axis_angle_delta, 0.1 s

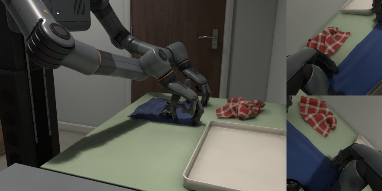R 542 28 19, 0 -1 -100, 98 17 -1, 45, tips 17 16 124, 26 77 124, 6 78 125, -13 41 66. L 535 249 20, 0 -1 -100, -98 18 0, 44, tips 16 -17 124, 26 -77 125, 6 -77 124, -13 -40 67. Base. Camera 730 -837 333, -35 90 -26, 93 37 0

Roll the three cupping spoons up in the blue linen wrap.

right position: 0.0 0.0 -0.3; gripper: 4.5; thumb: 0.0 0.0 0.0; index: 0.0 0.0 0.0; middle: 0.0 0.0 0.0; ring: 0.0 0.0 -0.1
left position: 0.0 0.0 -0.3; gripper: 4.4; thumb: 0.0 0.0 0.0; index: 0.0 0.0 0.0; middle: 0.0 0.0 0.0; ring: 0.0 0.0 0.1
base: 0.0 0.0 0.0
